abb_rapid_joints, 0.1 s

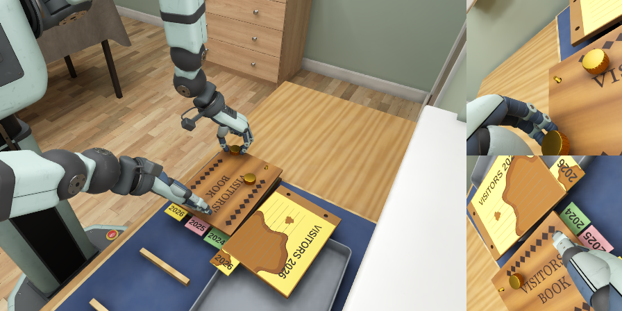R joints 93 7 57 106 7 30 82, 432 180 146, 21 98 -4, 32 -10 -94, 26, tips 46 87 62, 22 121 81, 4 129 86, -14 119 85. L joints 123 10 -13 131 6 42 22, 396 342 69, -1 -1 -100, -85 -53 1, 25, tips 13 -22 104, 21 -60 106, 5 -59 105, -8 -36 47. Torso joints 732. Base. Camera 717 -154 595, -40 61 -68, 84 55 1
T_ROB_R: MoveAbsJ [93.3,6.7,57.3,106.3,7.3,30.2,82.0], vmax, fine, tool0;
T_ROB_R: g_MoveTo 25.6;
T_ROB_R: Set_thumb [46.5,87.1,62.0];
T_ROB_R: Set_index [22.1,121.4,80.7];
T_ROB_R: Set_middle [3.7,129.2,85.6];
T_ROB_R: Set_ring [-14.4,119.4,84.9];
T_ROB_L: MoveAbsJ [123.2,9.5,-13.3,130.8,6.4,42.5,21.7], vmax, fine, tool0;
T_ROB_L: g_MoveTo 25.2;
T_ROB_L: Set_thumb [12.7,-21.8,104.0];
T_ROB_L: Set_index [21.3,-60.0,105.7];
T_ROB_L: Set_middle [4.9,-59.1,105.2];
T_ROB_L: Set_ring [-8.1,-35.6,47.4];
Set_torso [732.4];
Set_base [0.0,0.0,0.0];

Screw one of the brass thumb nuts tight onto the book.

T_ROB_R: MoveAbsJ [92.7,6.7,56.9,105.9,6.8,29.8,81.5], vmax, fine, tool0;
T_ROB_R: g_MoveTo 28.3;
T_ROB_R: Set_thumb [46.6,87.1,62.0];
T_ROB_R: Set_index [22.2,122.5,79.9];
T_ROB_R: Set_middle [-0.2,134.4,78.4];
T_ROB_R: Set_ring [-14.6,121.9,81.5];
T_ROB_L: MoveAbsJ [121.2,1.4,-6.7,129.0,24.2,32.3,54.6], vmax, fine, tool0;
T_ROB_L: g_MoveTo 30.1;
T_ROB_L: Set_thumb [12.8,-19.2,104.0];
T_ROB_L: Set_index [20.3,-61.7,105.5];
T_ROB_L: Set_middle [4.9,-61.1,105.2];
T_ROB_L: Set_ring [-8.1,-35.2,47.7];
